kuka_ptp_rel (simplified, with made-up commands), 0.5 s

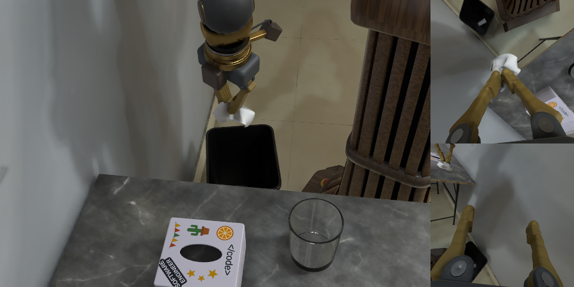R joints 103 49 37 134 -67 32 125, 375 -52 1023, 40 89 -23, 91 -35 24, 100. L joints 116 8 -50 139 103 -54 -56, 220 411 921, 13 -15 -98, -99 6 -14, 1. Torso joints 464. Camera -148 903 1462, 44 -53 -72, -81 -58 -7

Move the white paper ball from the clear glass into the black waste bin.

R: PTP_REL {A1 0.17, A2 0.07, A3 -0.01, A4 0.10, A5 0.08, A6 -0.08, A7 0.01}
L: PTP_REL {A1 -1.61, A2 -5.88, A3 18.02, A4 -7.10, A5 11.46, A6 6.29, A7 22.42}
L: GRIP(0.0)
SET_torso({t1 -0.9})
